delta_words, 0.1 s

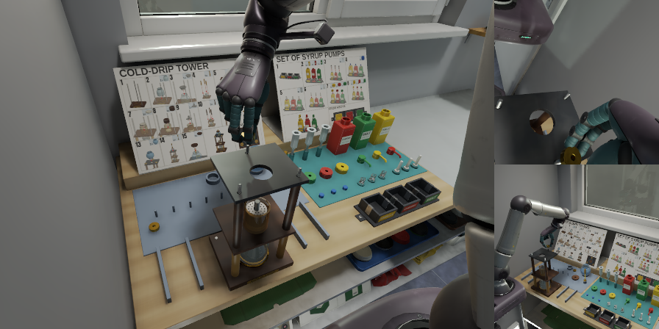R 17 266 423, 0 100 0, -40 0 -92, 17, tips 16 29 124, 24 60 125, 5 61 125, -10 43 56, -22 42 51. Base. Camera 1383, 4 63 78, 100 -6 0

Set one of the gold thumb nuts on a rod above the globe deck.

R down 3 near 1 tipaway 0 close 14t501519494i499493498m500490496r500499500l500500500 B500500500
